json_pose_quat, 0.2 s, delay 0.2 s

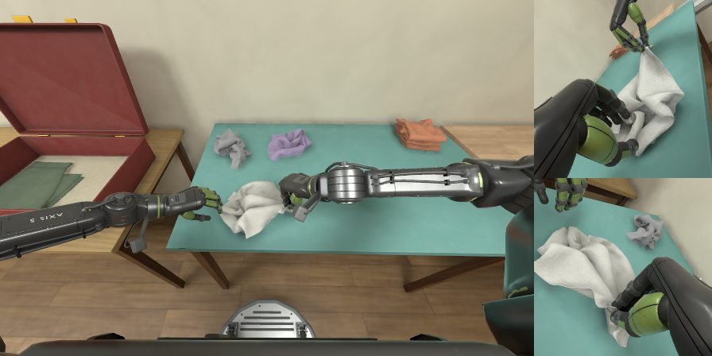R 404 -61 916, 6 6 -100, 77 64 8, 0, tips 14 34 125, 20 48 125, 5 49 126, -12 47 121, -28 49 109. L 388 170 884, 19 -42 -89, -38 80 -46, 29, tips 15 -25 125, 21 -69 125, 4 -69 125, -13 -70 122, -28 -71 109. Base. Head 0 48. Camera 101 1 1367, 67 0 -74, 0 -100 0
{"right": {"position": [0.404, -0.061, 0.916], "rotation": [0.015, 0.424, 0.905, 0.038], "gripper": 0.000, "thumb": [0.014, 0.034, 0.125], "index": [0.020, 0.048, 0.125], "middle": [0.005, 0.049, 0.126], "ring": [-0.012, 0.047, 0.121], "little": [-0.028, 0.049, 0.109]}, "left": {"position": [0.388, 0.170, 0.884], "rotation": [0.050, -0.214, 0.948, -0.232], "gripper": 0.029, "thumb": [0.015, -0.025, 0.125], "index": [0.021, -0.069, 0.125], "middle": [0.004, -0.069, 0.125], "ring": [-0.013, -0.070, 0.122], "little": [-0.028, -0.071, 0.109]}, "base": [0.000, 0.000, 0.000], "head": [0.002, 0.836]}

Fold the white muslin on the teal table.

{"right": {"position": [0.408, -0.059, 0.924], "rotation": [0.019, 0.423, 0.905, 0.049], "thumb": [0.017, 0.056, 0.117], "index": [0.020, 0.037, 0.120], "middle": [0.005, 0.041, 0.122]}, "left": {"position": [0.389, 0.170, 0.885], "rotation": [0.052, -0.213, 0.946, -0.237], "gripper": 0.041, "thumb": [0.015, -0.014, 0.125], "index": [0.021, -0.080, 0.125], "middle": [0.004, -0.080, 0.125], "ring": [-0.013, -0.081, 0.122], "little": [-0.027, -0.080, 0.109]}, "head": [0.005, 0.835]}
